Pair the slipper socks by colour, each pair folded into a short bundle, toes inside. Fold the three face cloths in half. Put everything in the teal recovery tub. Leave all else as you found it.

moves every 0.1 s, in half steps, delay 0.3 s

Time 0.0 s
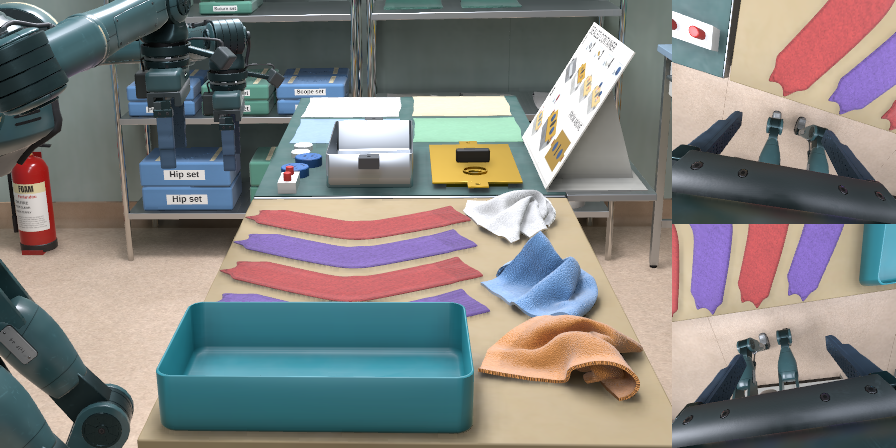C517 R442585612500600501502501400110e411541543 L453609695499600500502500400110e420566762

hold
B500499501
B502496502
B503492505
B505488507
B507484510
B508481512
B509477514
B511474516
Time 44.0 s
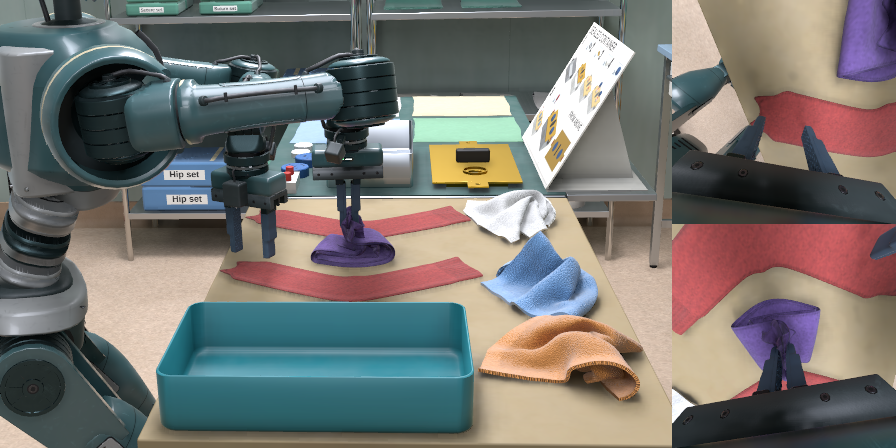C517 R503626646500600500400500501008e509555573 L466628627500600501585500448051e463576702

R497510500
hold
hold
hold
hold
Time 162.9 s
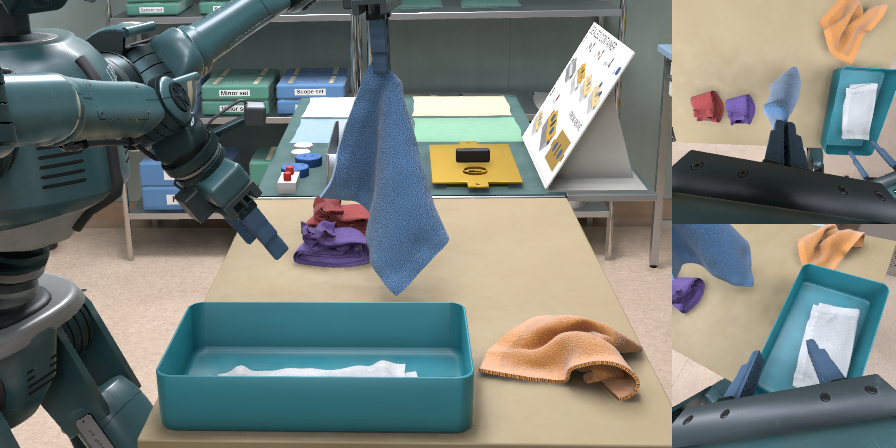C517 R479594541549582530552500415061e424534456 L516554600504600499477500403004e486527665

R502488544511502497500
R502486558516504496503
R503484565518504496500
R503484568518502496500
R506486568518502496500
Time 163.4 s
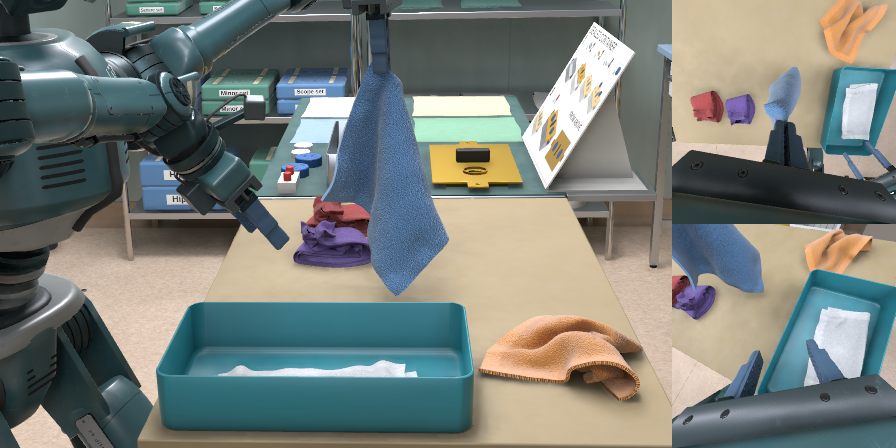C517 R479593548550580534551504414061e427534458 L516554600504600499477500403004e486527665

R508490566518504496500
R510492564518504496500
R510492561517504494504
R510492561517504494500
R510494561518502496504
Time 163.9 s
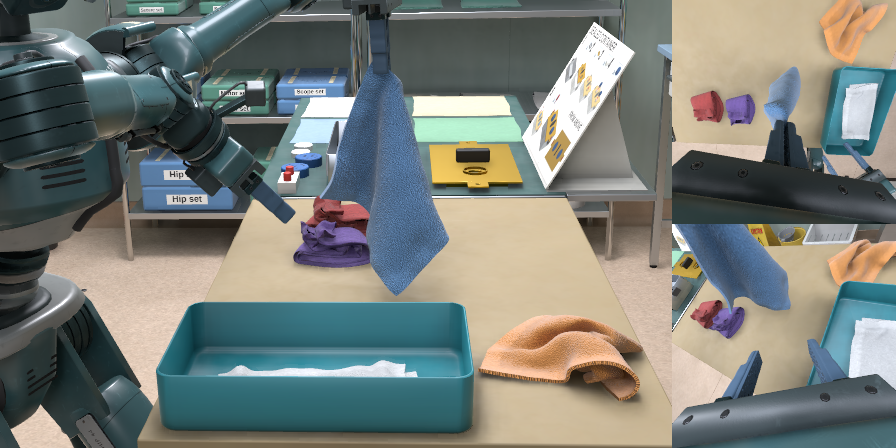C517 R480589566554571545549517414064e438537467 L516554600504600499477500403004e486527665

R512496556518502496500
R513494555520504494500
R513496555518504496500
R516498555516502496500
R519506552510502496500e526522545
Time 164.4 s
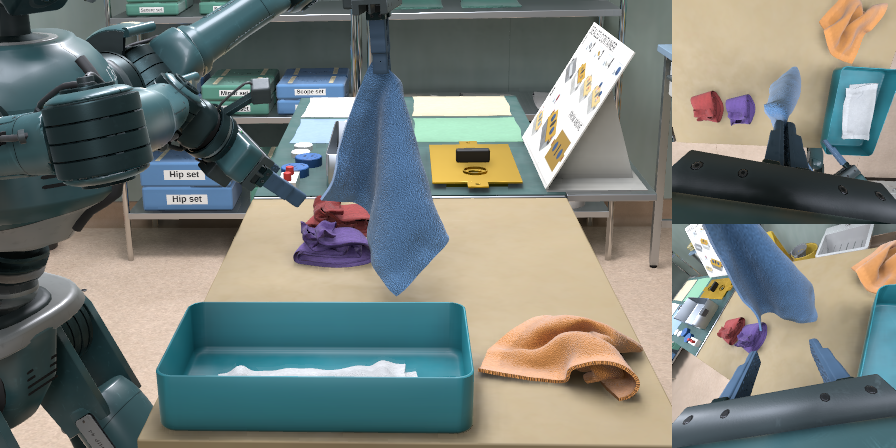C517 R483587582558561554547529417069e447544477 L516554600504600499477500403004e486527665

R522514549
R526522545
R527526541
R523522531
R516516521
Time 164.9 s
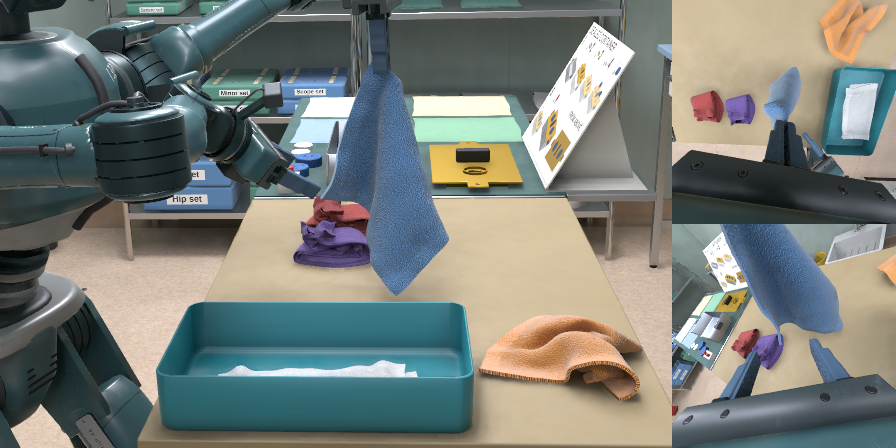C517 R488589596561554558546535419069e455551488 L516554600504600499477500403004e486527665

R507508510
hold
hold
R503504503 Le500508497
R507508507500500500494
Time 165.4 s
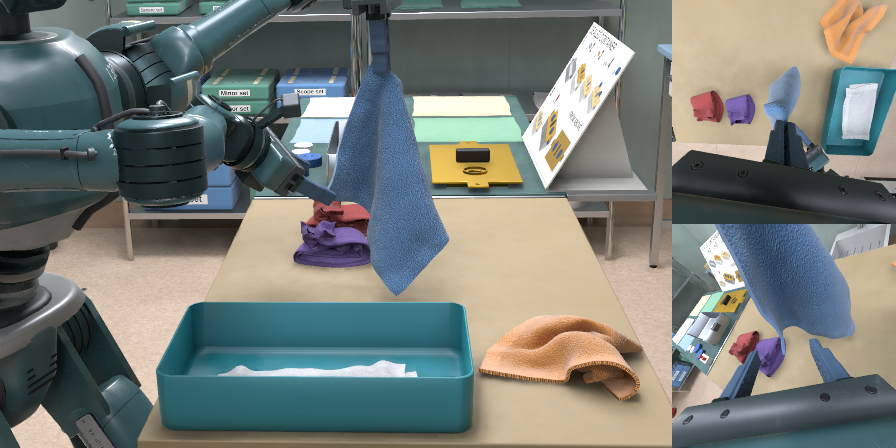C517 R493593602561554558546535419069e458555495 L516554600504600499477500403004e486527665

R509510511
R510510513500500500493
R510514513
R511514511500500500495
R511514511
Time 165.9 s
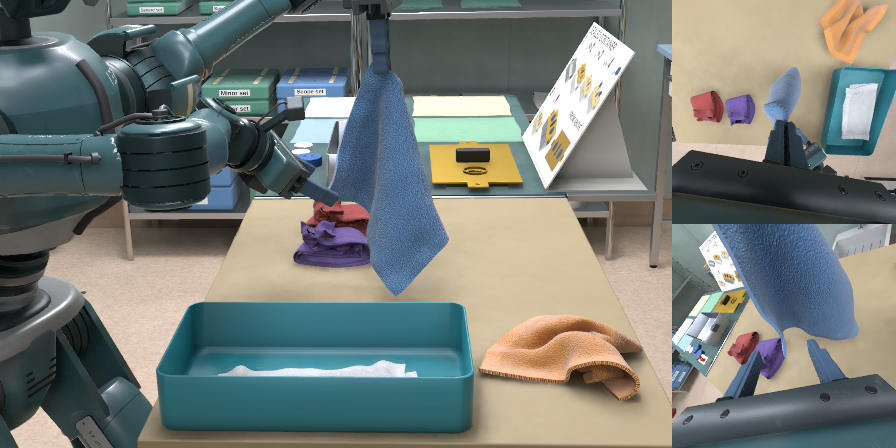C517 R494595604561554558546535419059e458556497 L516554600504600499477500403004e486528664

R511514511500500500497
R510512510
R509510508
hold
hold
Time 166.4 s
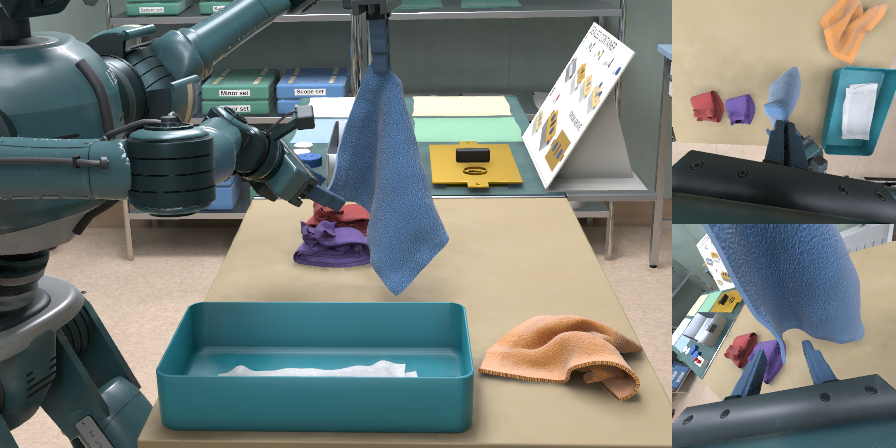C517 R497599607561554558546535419050e459559500 L516554600504600499477500403004e486528665

R500500500500500500490
hold
hold
hold
R500500500500500500487
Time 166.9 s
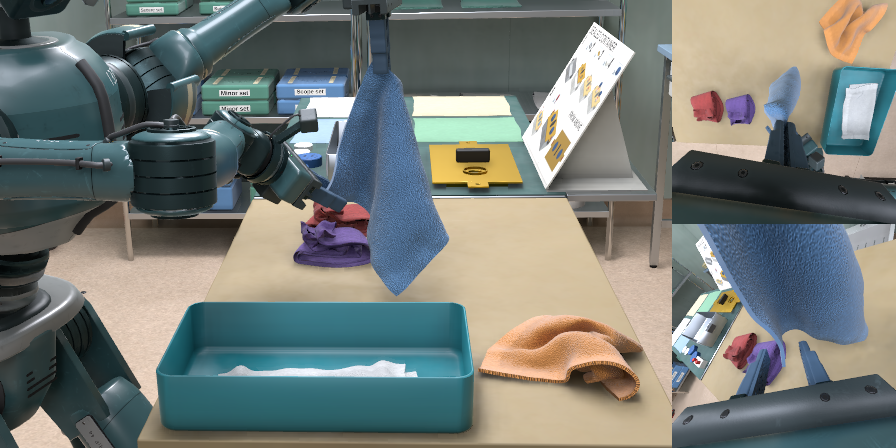C517 R498600608561554558546535419040e459560501 L516554600504600499477500403004e486528665

hold
hold
hold
R500500500500500500487
hold
hold
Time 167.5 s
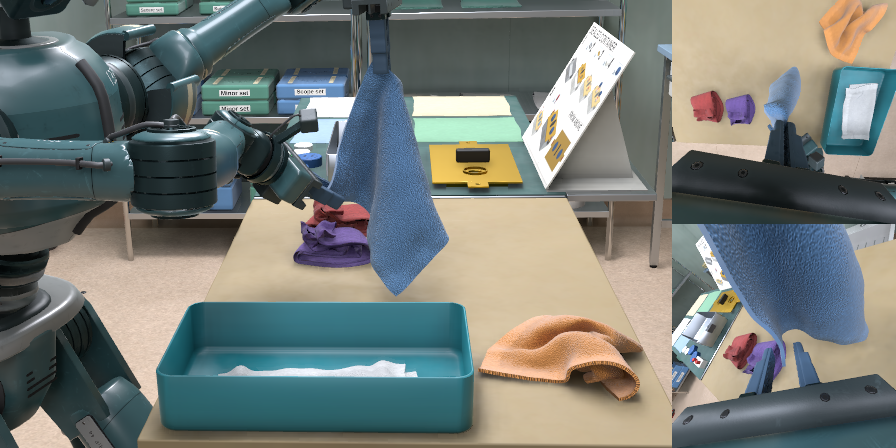C517 R498600608561554558546535419027e459560501 L516554600504600499477500403004e486528665

hold
R500500500500500500486
hold
hold
hold
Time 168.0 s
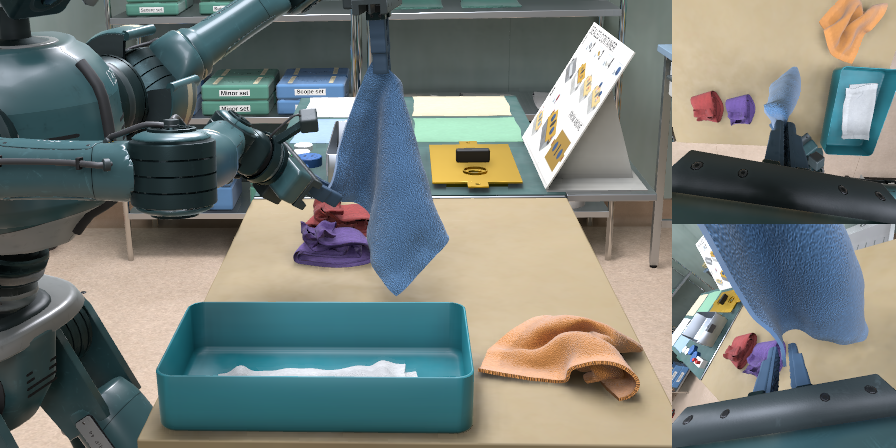C517 R498600608561554558546535419014e459560501 L516554600504600499477500403004e486528665

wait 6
R497498497499500501500 L501500499500504500500
R494496494497500506500 L501500496500506500500
R491494489497502509500 L500502492501510501500
R487492485494502511500 L503502489503514503500
R483490483493504513500 L503502486503518503500
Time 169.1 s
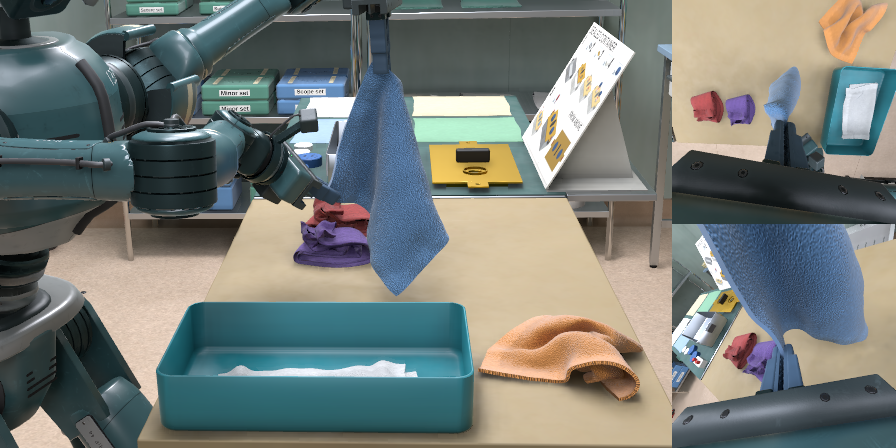C517 R498600608561554558546535419003e459559501 L517554600504600499476500403004e487528664

R480488480490504516500 L504502484501520504500
R479486479489504517500 L503504483501522504500
R479484476489504517500 L504504482503522503500e504488482
R479484476490504518500 L504504482503524503500e500480480
R479482476490504518500 L504502482503524503500e501484479
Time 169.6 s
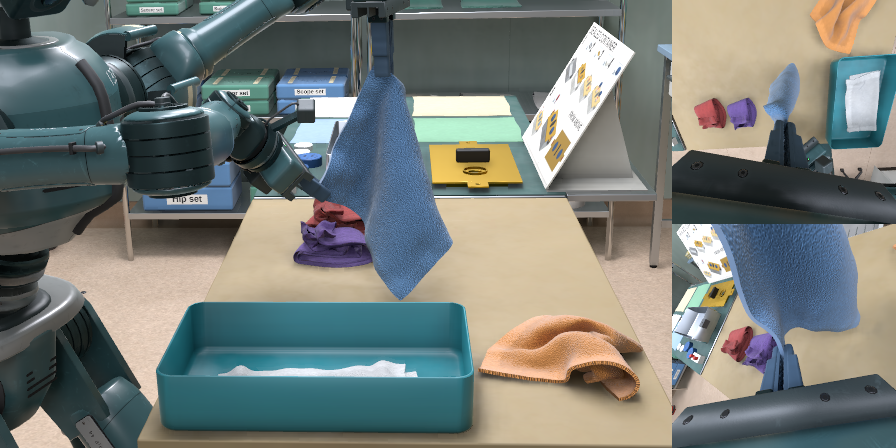C517 R495598604557562554541535416003e459553500 L517555597502600500465501406004e489527661

R479480476489504517500 L504502482503522503500e507492479
R480478475489504517500 L504504482503522503500e511496477
R480478475489504520500 L504504482503524506500e511496477
R480476475489506520500 L504504482503524506500e506490477
R480474475489506517500 L504504482503522503500e500484477
